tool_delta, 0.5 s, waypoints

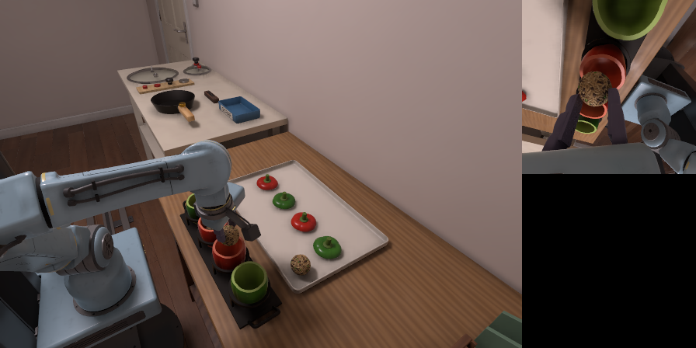R -84 459 407, 5 99 10, -45 11 -88, 36. Camera 587, 0 59 81, 100 0 0

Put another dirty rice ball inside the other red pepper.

R500505532500500500496
